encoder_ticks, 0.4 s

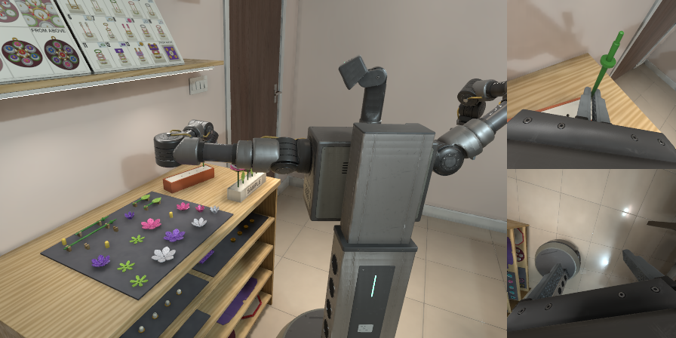R joints -5 128 3 117 -68 31 127, 361 -520 184, 0 0 -100, 0 -100 0, 110. L joints 44 92 -43 116 -46 -32 -61, 529 598 127, 78 24 -58, 30 -96 0, 5. Torso joints 601. Base. Camera -932 370 654, 92 -1 -38, -1 -100 1
1991,3501,2087,3385,1272,2406,3488,110,2554,3094,1564,3370,1527,1689,1359,5,601,0,0,2048

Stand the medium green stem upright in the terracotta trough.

1991,3500,2086,3385,1272,2406,3488,110,2548,3098,1556,3372,1544,1687,1354,0,601,0,0,2048
